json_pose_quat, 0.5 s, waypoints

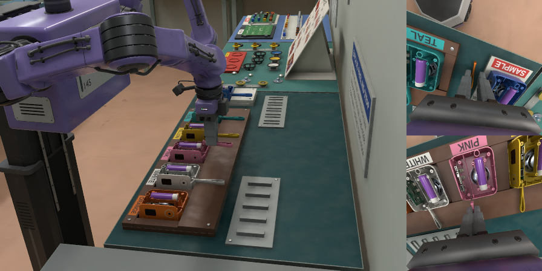R 395 61 77, 0 -1 -100, -3 100 -1, 4. L 268 441 42, 0 0 -100, -25 97 0, 18. Base. Camera 723 -953 618, -29 85 -44, 95 30 -6
{"right": {"position": [0.395, 0.061, 0.077], "rotation": [0.000, 0.013, -1.000, 0.005], "gripper": 0.004}, "left": {"position": [0.268, 0.441, 0.042], "rotation": [0.002, 0.126, -0.992, 0.001], "gripper": 0.018}, "base": [0.000, 0.000, 0.000]}

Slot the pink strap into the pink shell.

{"right": {"position": [0.391, 0.062, 0.060], "rotation": [0.000, 0.044, -0.999, 0.004], "gripper": 0.000}, "left": {"position": [0.267, 0.441, 0.036], "rotation": [0.002, 0.125, -0.992, 0.001]}}
